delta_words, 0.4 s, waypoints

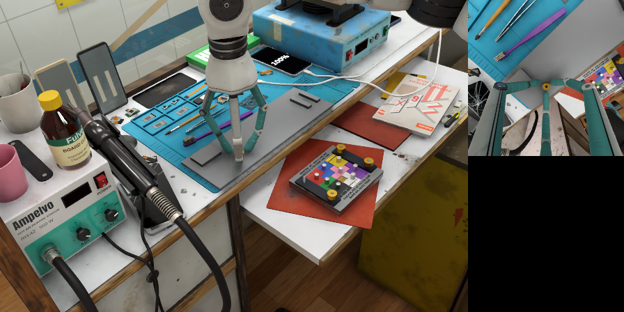R -34 532 630, 0 100 0, 89 0 -45, 27, tips 0 -20 200, 17 10 200, -17 10 200. Base. Camera 1339, -5 65 76, 100 8 0

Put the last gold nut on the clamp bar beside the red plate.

R right 1 down 4 tipaway 0 close 1t500500500i499500499m501500500 B500500500
